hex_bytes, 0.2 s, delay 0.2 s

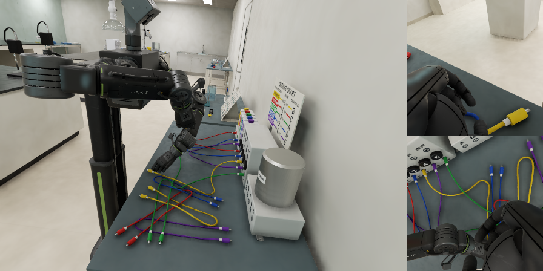R -40 261 731, -19 32 93, 41 89 -22, 10, tips 14 23 90, 15 56 92, 5 37 63, -8 34 55, -18 33 50. L -170 584 864, -39 89 25, 54 0 84, 11, tips 15 -23 90, 14 -56 92, 5 -36 62, -8 -34 56, -18 -32 50. Base. Camera 628, 4 41 91, 100 -9 0

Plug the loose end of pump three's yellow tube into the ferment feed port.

800800800800800800DEB8008008008008008008008008008008008008008008007FC805802800800800DBD800800800800800800800800800800800800800800800800800800
